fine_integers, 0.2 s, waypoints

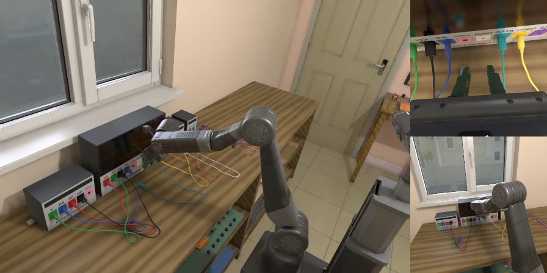R 682 84 94, 42 -1 -91, -1 -100 0, 29. Base. Camera 7 811 851, 42 -74 -52, -83 -55 11
68177,8388,9448,30628,-182,6771,2877,0,0,0

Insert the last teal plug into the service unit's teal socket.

66490,11796,8598,30675,-90,6755,2877,-10,-6,1
